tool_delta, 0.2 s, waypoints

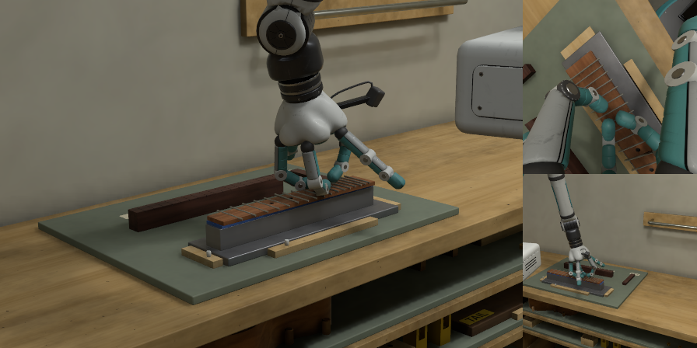R 86 349 1229, 22 96 19, -72 29 -62, 15, tips 0 -18 133, 111 -36 131, 11 10 130, -10 10 129, -113 -37 129. Base. Camera 415, -1 26 97, 100 2 0

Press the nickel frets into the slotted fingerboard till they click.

R501495498502501500506t500500500i502499497m499506505r499505504l500500500 B500500500
